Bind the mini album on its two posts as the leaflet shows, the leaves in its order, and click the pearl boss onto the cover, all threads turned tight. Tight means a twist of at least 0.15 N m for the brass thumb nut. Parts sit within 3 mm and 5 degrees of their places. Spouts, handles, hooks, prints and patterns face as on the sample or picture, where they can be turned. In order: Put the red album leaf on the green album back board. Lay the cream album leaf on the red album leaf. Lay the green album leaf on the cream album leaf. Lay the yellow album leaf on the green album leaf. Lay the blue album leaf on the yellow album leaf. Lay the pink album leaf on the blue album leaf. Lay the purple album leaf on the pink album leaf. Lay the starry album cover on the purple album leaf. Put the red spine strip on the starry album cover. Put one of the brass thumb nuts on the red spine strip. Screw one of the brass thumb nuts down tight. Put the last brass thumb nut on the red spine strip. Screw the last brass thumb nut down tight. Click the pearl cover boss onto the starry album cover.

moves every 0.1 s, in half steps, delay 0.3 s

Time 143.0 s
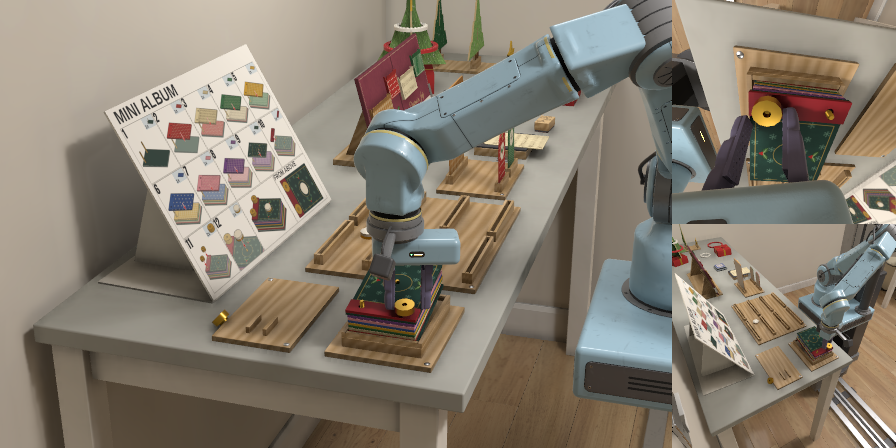C522 R514657566500600501400500498032e588572560

R502500503
R503500505498504501500
R502500506498522501500
R502500506500542500500
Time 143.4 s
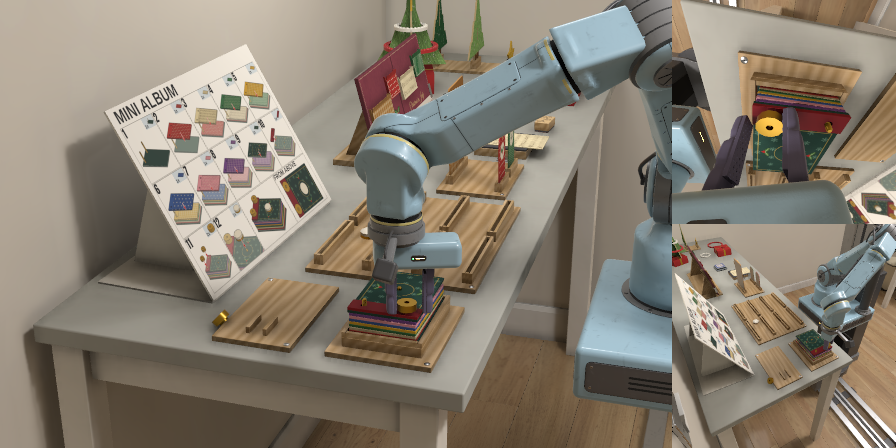C522 R514658565499600501400499497024e589572560

R501500509501566497492
R502500511499586498500
R505500508500594500500
R507500507500594500500e514544455
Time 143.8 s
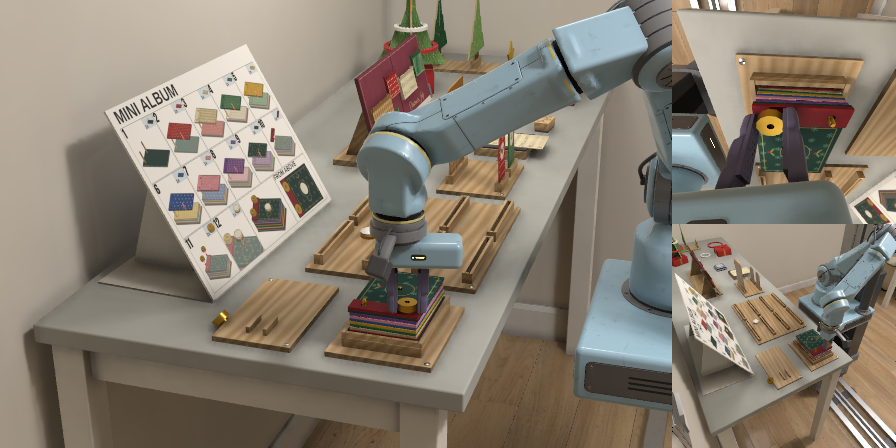C522 R515658566499600500402499519024e590574557

R506502506500594500500
R508502505500596500500
R508502505500594500500
R509502504500594500500
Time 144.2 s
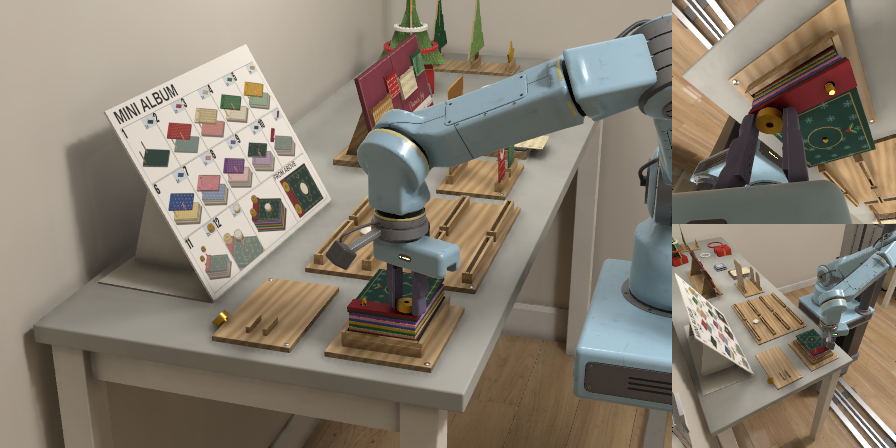C522 R516658568499600500437500578024e592583549

R510502501502594499500
R509502499502592499500
R506502498500576500500
R504502500500552500500
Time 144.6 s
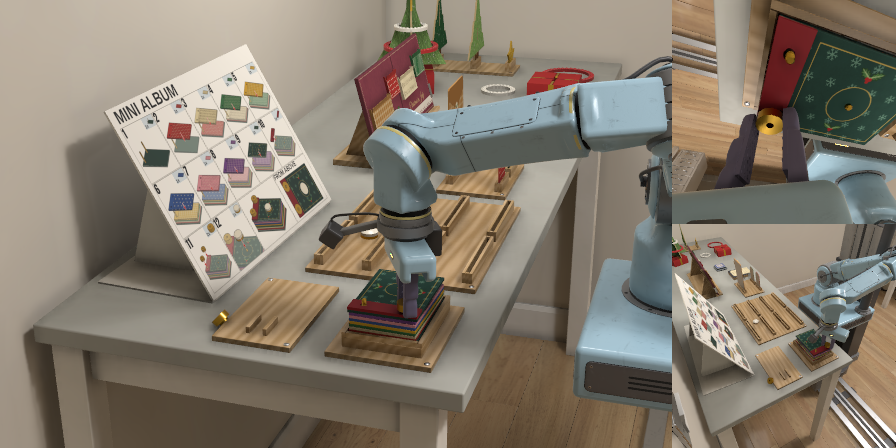C522 R518658569499600500511500599024e595593541

R503502501500528500500
R501502502500510500500
R501502502500504500504
hold
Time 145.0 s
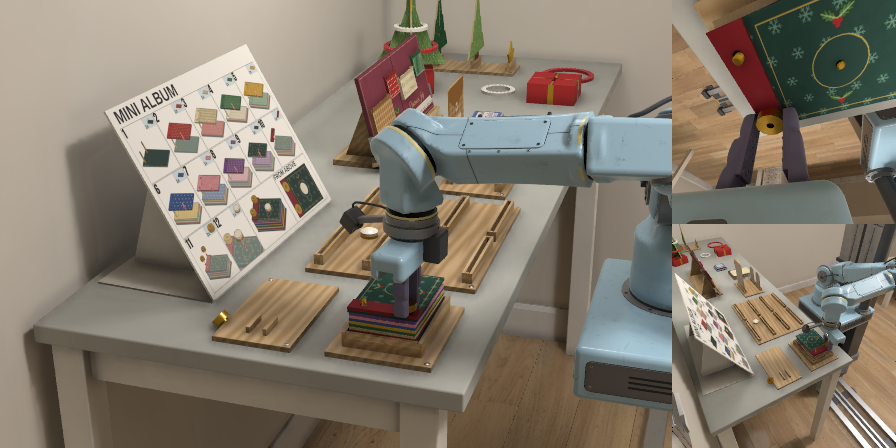C522 R519658568499600500550501586023e596600537

hold
hold
hold
R501502502502518499500
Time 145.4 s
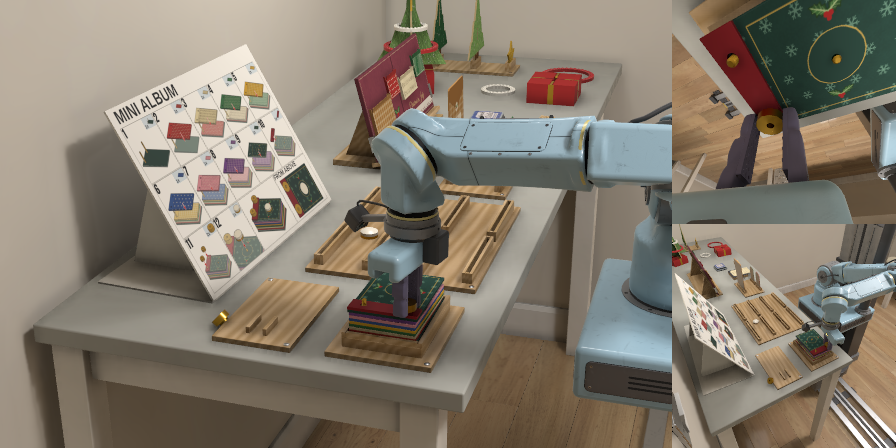C522 R519658568499600500552501586023e596601537

R503502501502532499500
R503502501500524500500
hold
hold
R501502502500500500512
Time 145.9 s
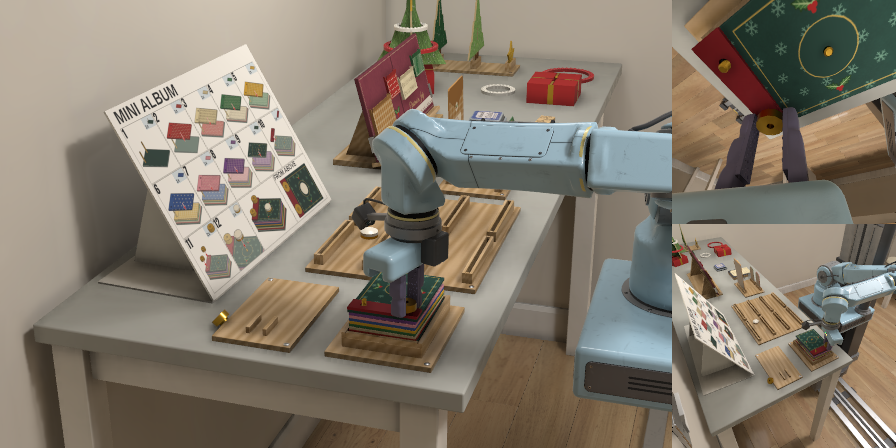C522 R519658568499600500564501577024e596603536

hold
hold
hold
R498498501
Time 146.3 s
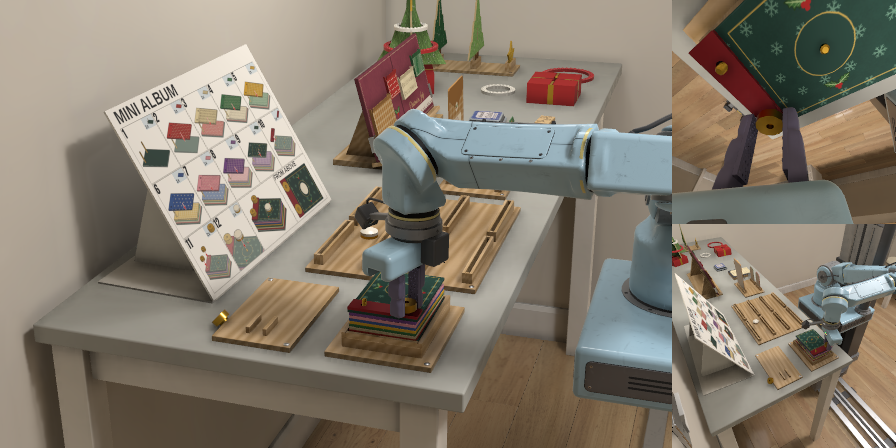C522 R520658568499600500565501576036e596603536

R498486504
R492474505499496498500
R462474510498488497500
R426482519498480497500
R408494523498474494500
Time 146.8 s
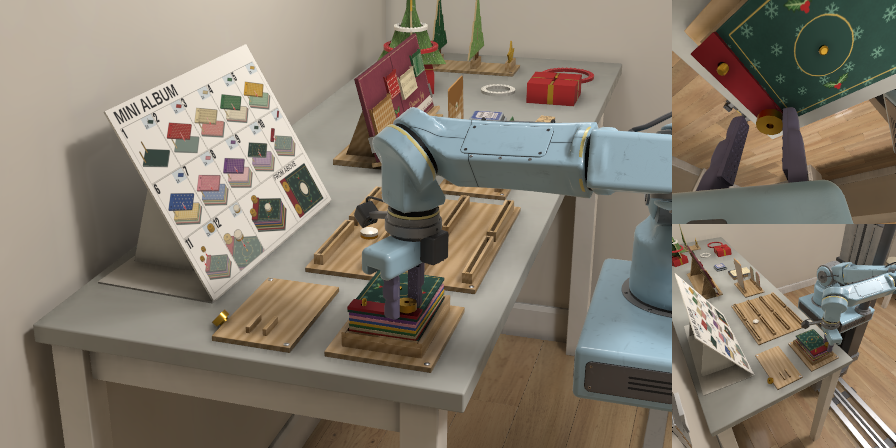C522 R519655569499600500564501577036e595601537

R402504525496472493500
R399512527497474495500
R400516529498476497500
R402516532496482498500
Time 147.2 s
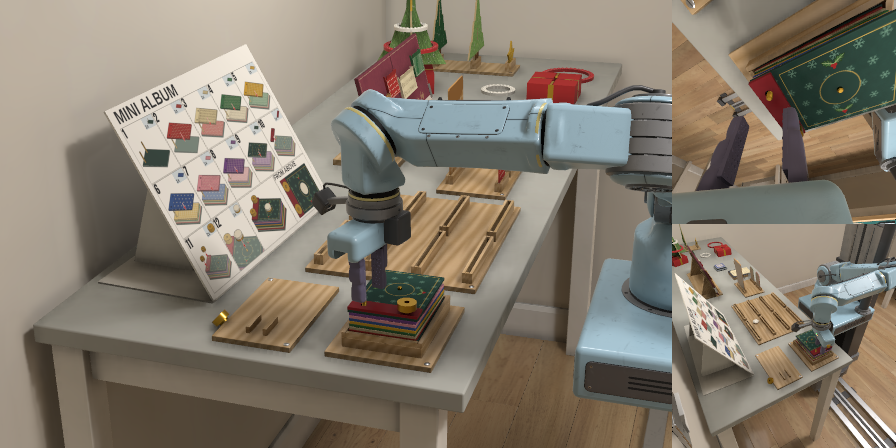C522 R500653574504600498549500587036e576598548

R404516535496490498500
R409516537499494498500
R415520538500496500500
R425522539
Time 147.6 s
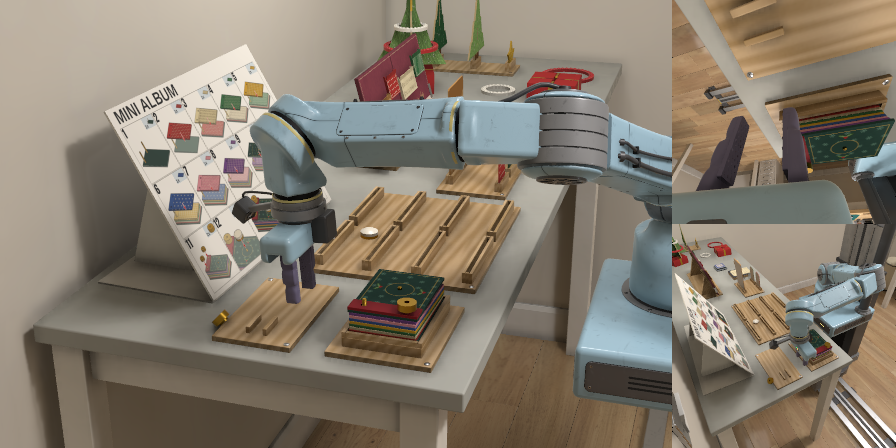C522 R481656580507600497537500593036e554602562

R434524538
R450520530
R470514519
R485508507
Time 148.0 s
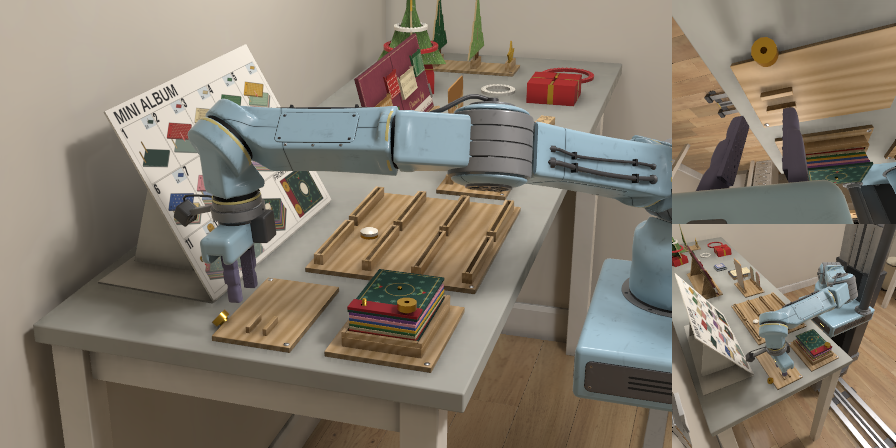C522 R462661589508600497535500594036e539611578

hold
hold
R500500500
R500502500
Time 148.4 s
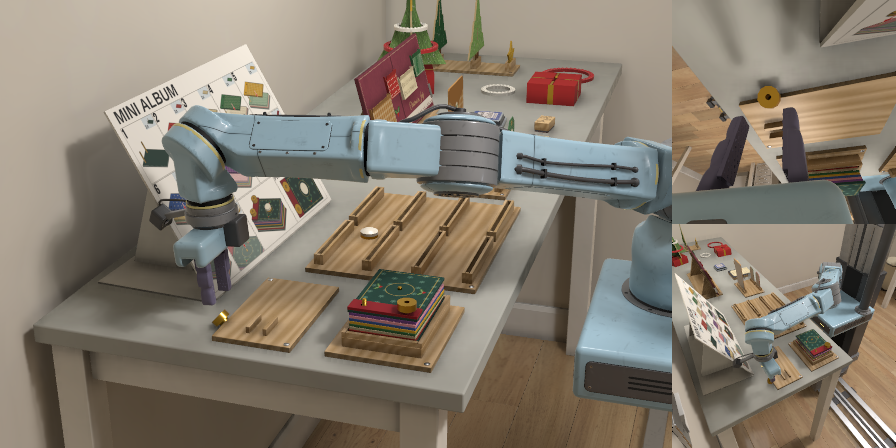C522 R457662592507600497535500594036e535614584

R500514500
R501528497499498498500
R500532496
R498530497
R499524498
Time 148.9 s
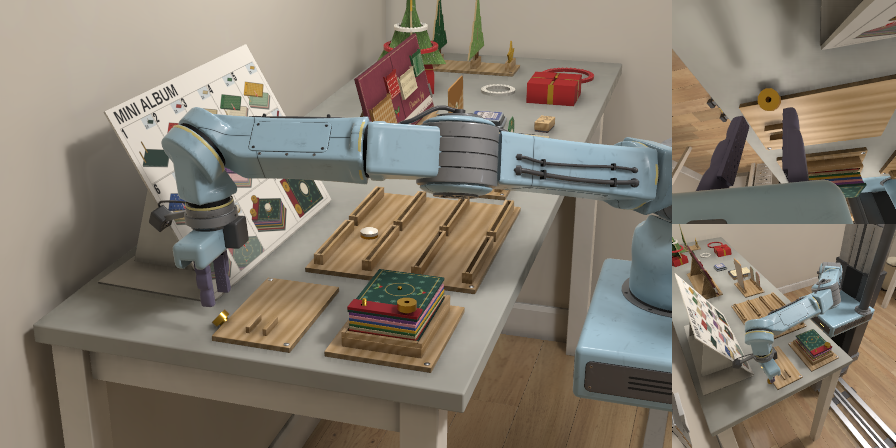C522 R457665592507600497535500594036e535616583

R500518500502500499500
R501510497
hold
hold
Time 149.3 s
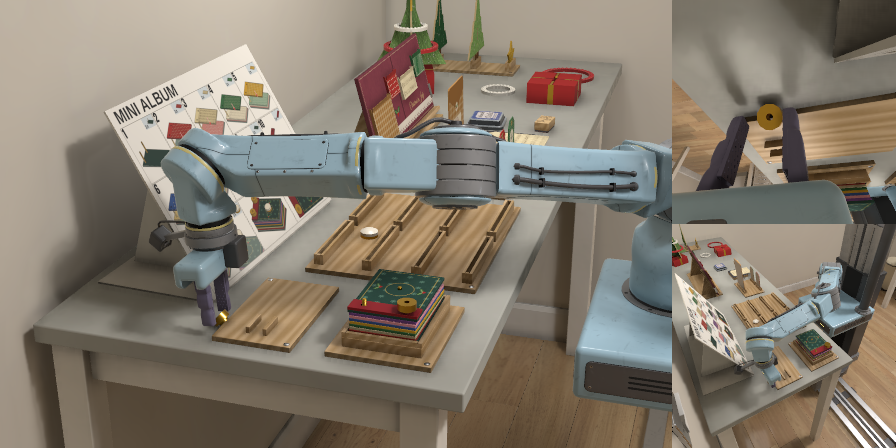C522 R457671591508600497534500594036e534619582

hold
R498500501500500500483
hold
R501500502
hold
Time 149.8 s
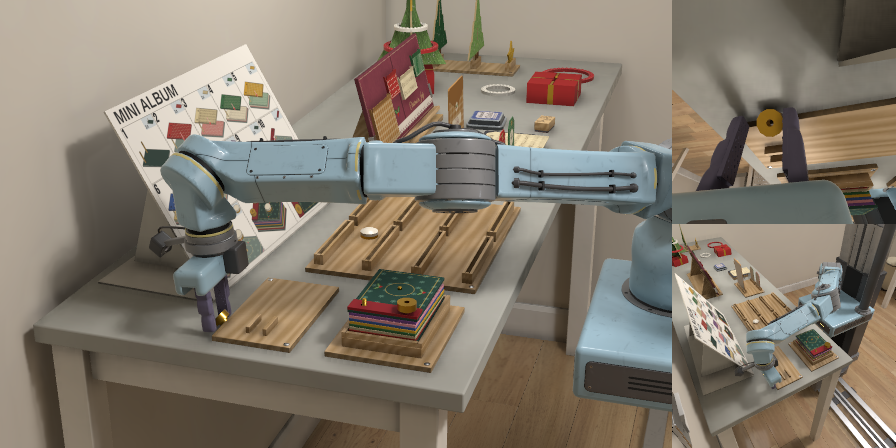C522 R457671591508600497534500594036e534619582

hold
hold
R500500500500500500492
hold
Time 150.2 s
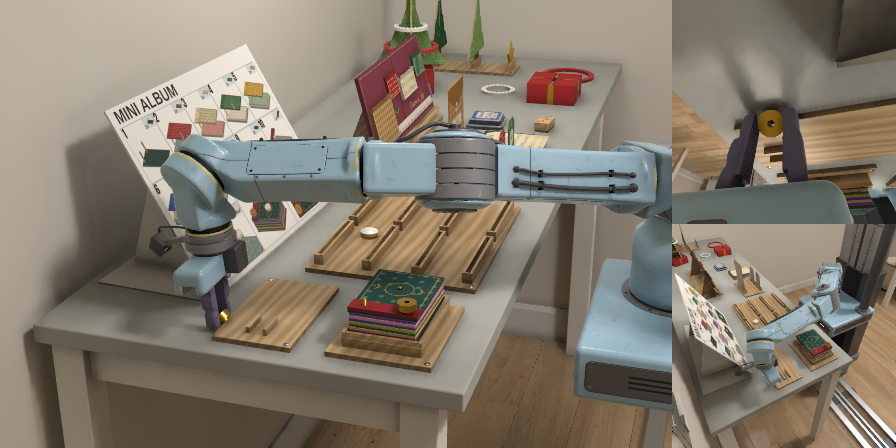C522 R457671591508600497534500594024e534619582

R502492499500498500500
R501478497498496501500
R507466496500480507500e516478480
R517462494502454515500
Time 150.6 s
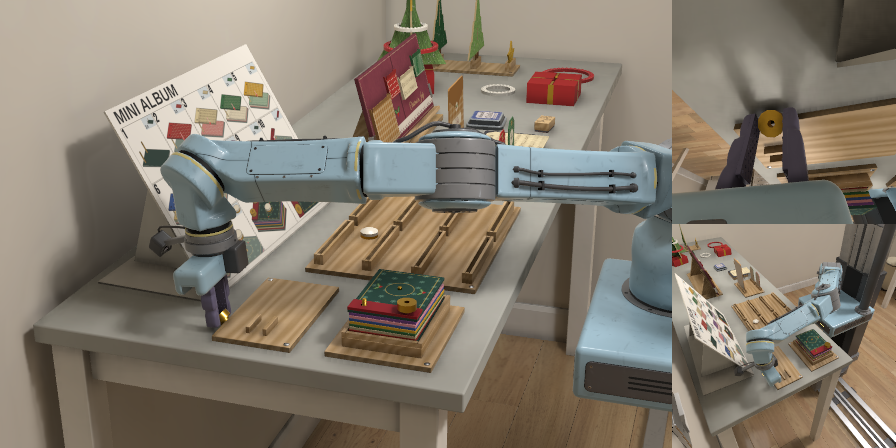C522 R457671591508600498533499594023e534619582

R526460486502432522500
R532462484500420526500
R539466482497418525500
R544468476493416526500
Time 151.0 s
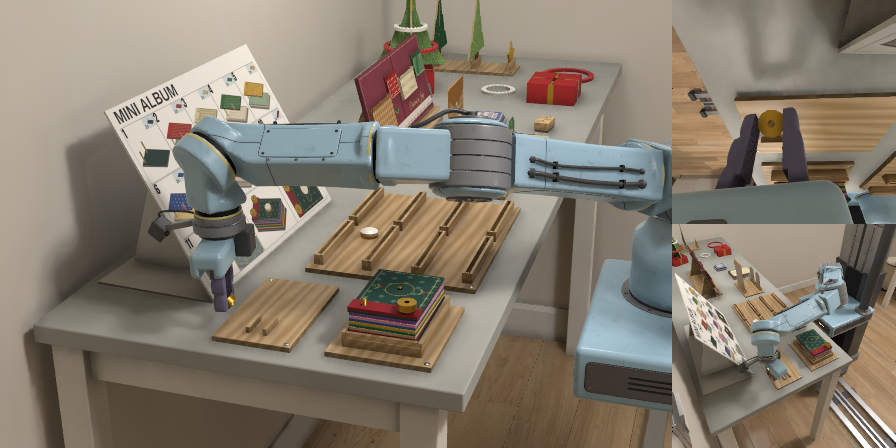C522 R461662589496600499494501600023e542609574

R546470475487416525500e558412498
R549474476485416521500
R550476475480416517500
R552476474478414514500
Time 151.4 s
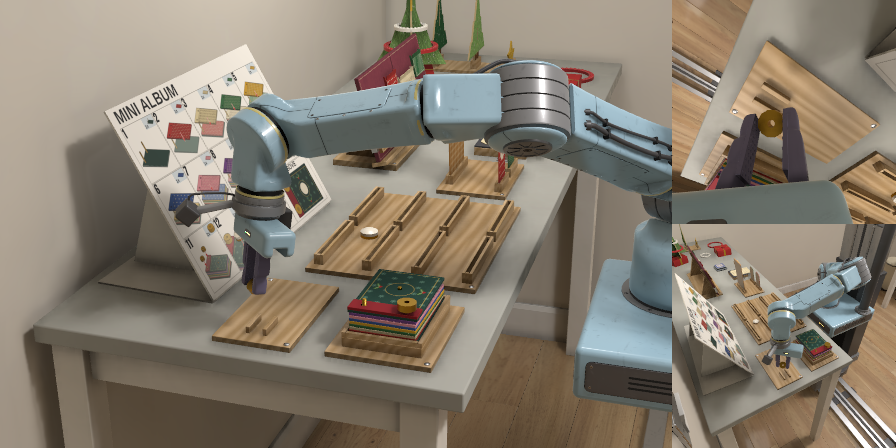C522 R470656585482598487442500581023e556590569

R552476474476414511500
R554480473473414506500
R553484478472414501500
R552486481475416497500e472496556
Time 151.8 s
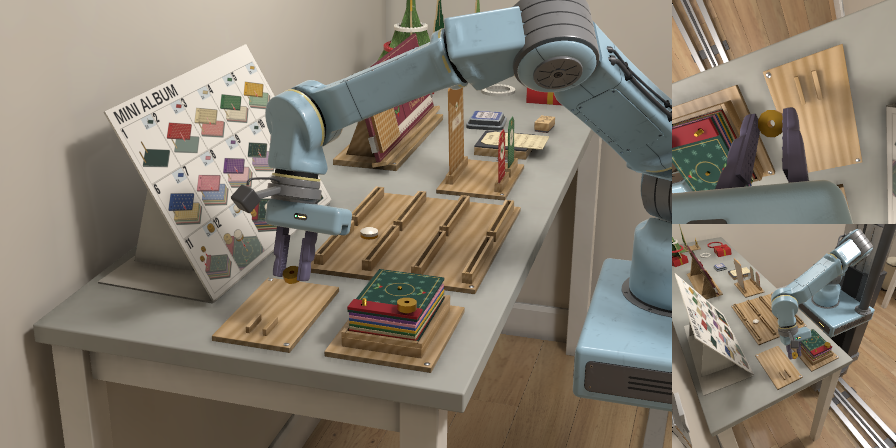C522 R482651579488592462404499529023e562574581

R550490485474420493500e466510543
R545496488476424489500
R532500494482438490500
R521500496488458493500
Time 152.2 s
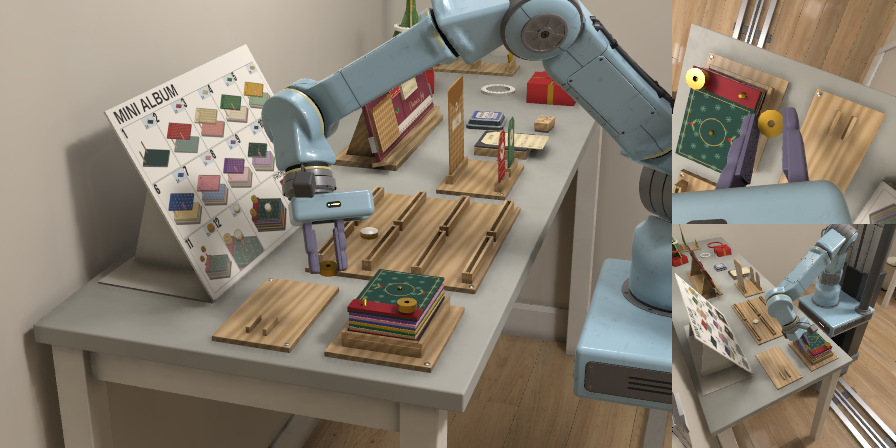C522 R493648574519582446406500467023e557571593

R512500500494476494500
hold
hold
R500498500500500500500
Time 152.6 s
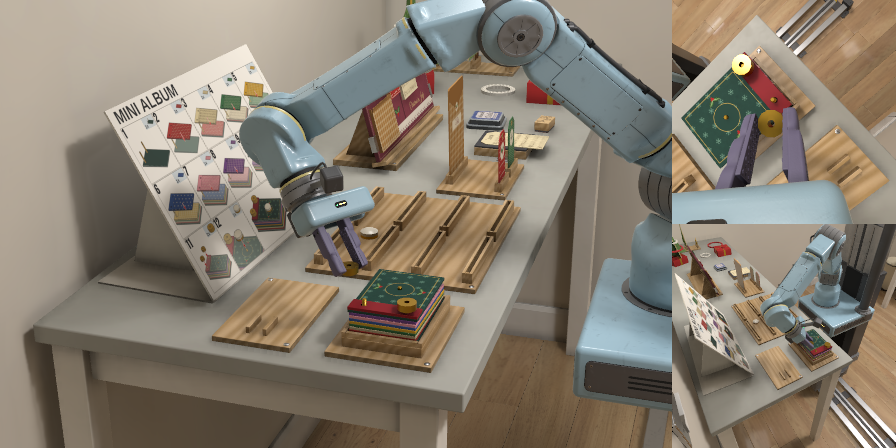C522 R499648572542575449423499436023e551575598

hold
R506506494
R514514484
R519520478
R519520478503500501500
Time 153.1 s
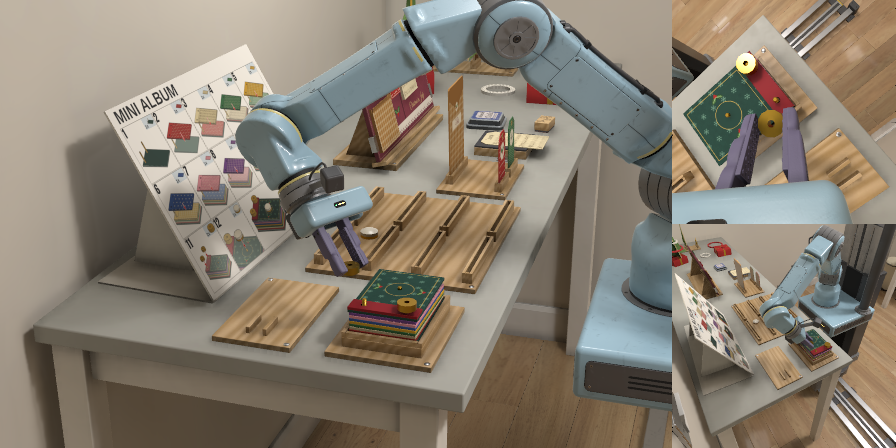C522 R499649572543575449424500436023e551575598

R514516484
R507512493
R500512500
R500512500
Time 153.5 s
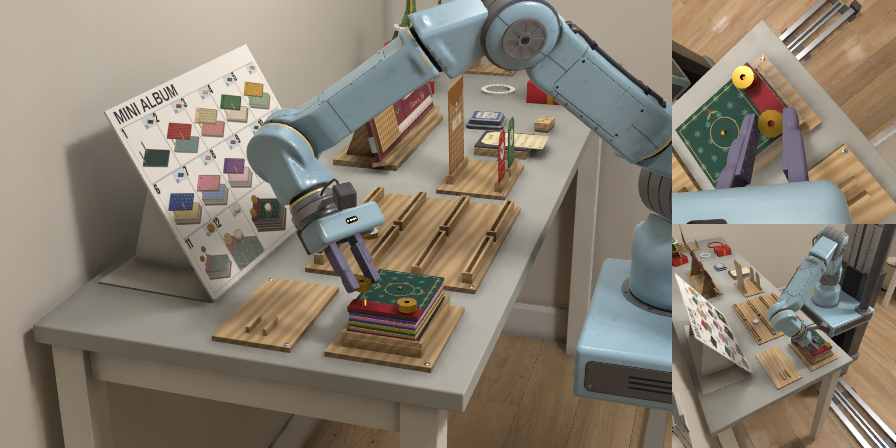C522 R503653567542576450424500435023e553575595

R500510500
R500508500
R500506500
hold
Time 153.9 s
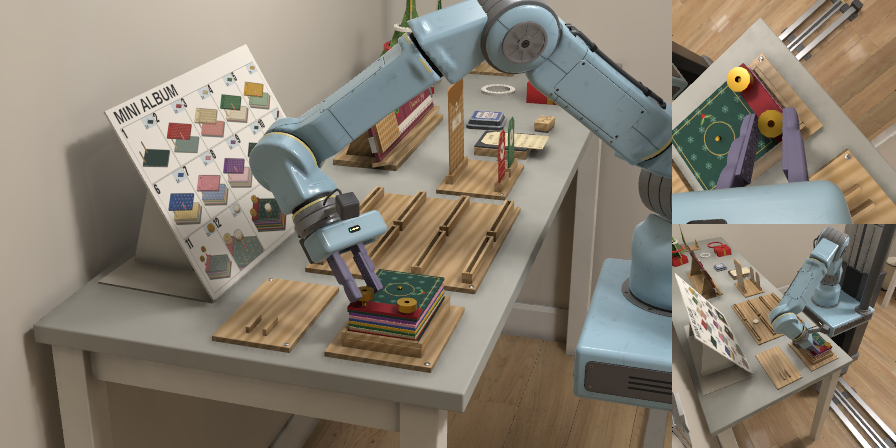C522 R503655567542575450424500436023e552576594

hold
R498502501500514500500
R497502502500532500500
R497502502500550500500
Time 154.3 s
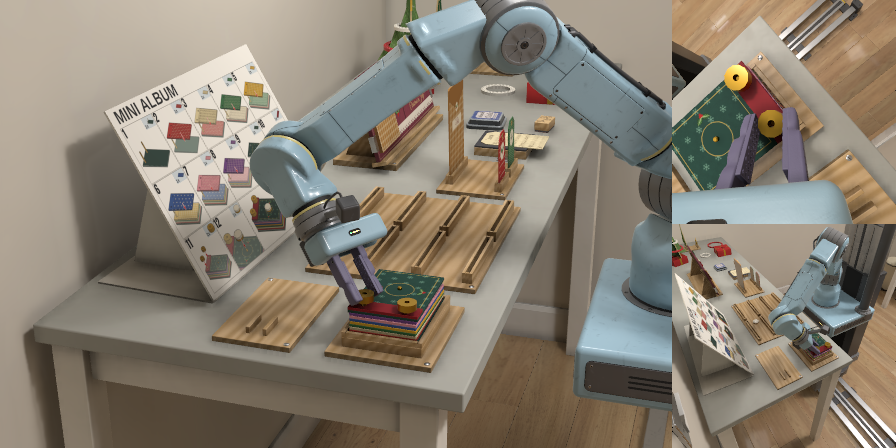C522 R503656567542575449423500436023e552576594

R495502503500562500500
R496502505500566500500e544470479
R496502505500568500500
R497502507502570499500
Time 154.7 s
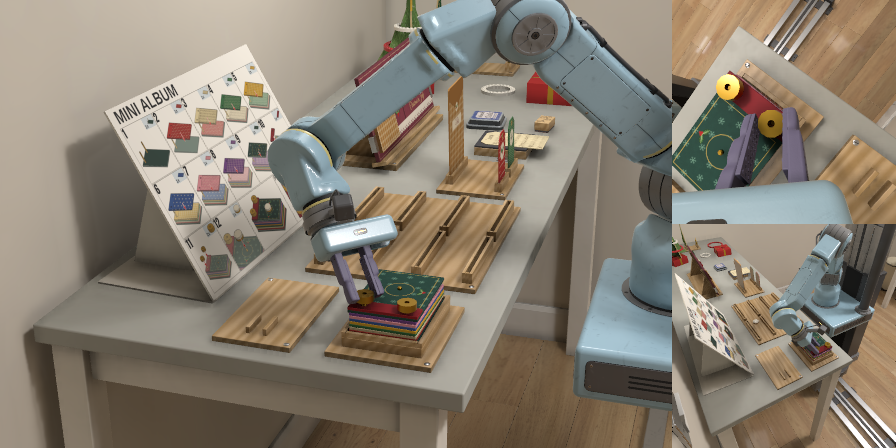C522 R502656568522575438406500465023e557571593

R497502507502566499500
R499502506500554500500
R500502504500540500500
R499502503500522500500
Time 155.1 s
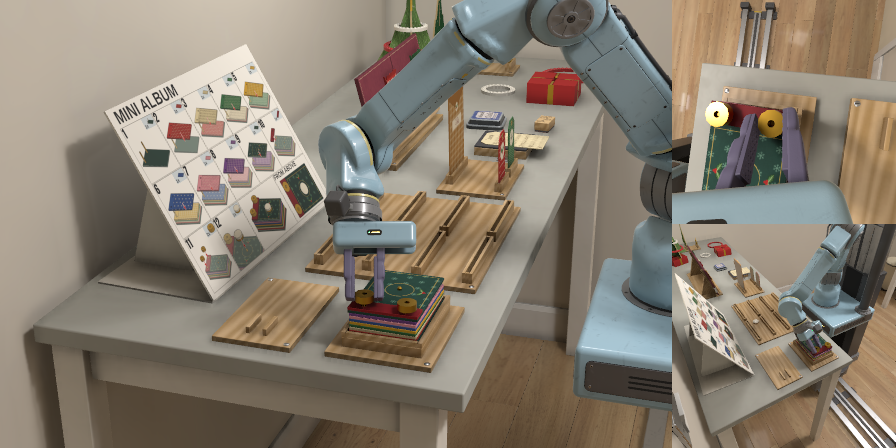C522 R501656570486575436402499521023e568565588

hold
hold
R500502500500498500510
R497502499502496499509
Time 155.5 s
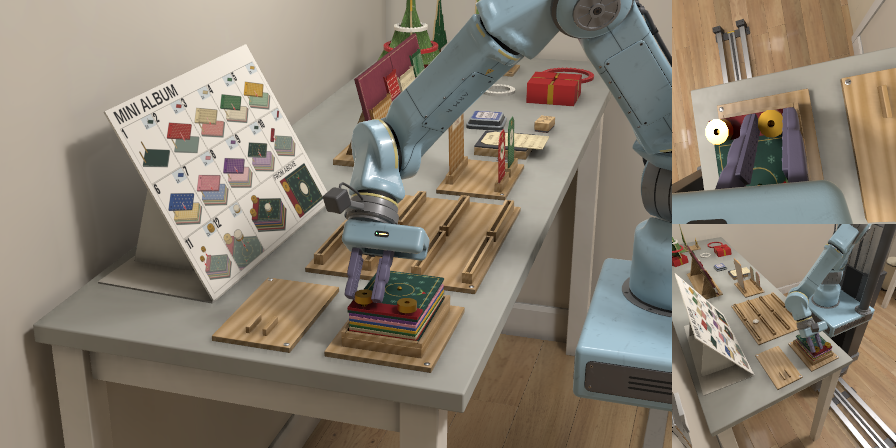C522 R501656570477575438406499535023e572563586

R499502498512478497500e490512492
R500502493523454495500
R502504492527430497500e471528488
R504504491526412500500
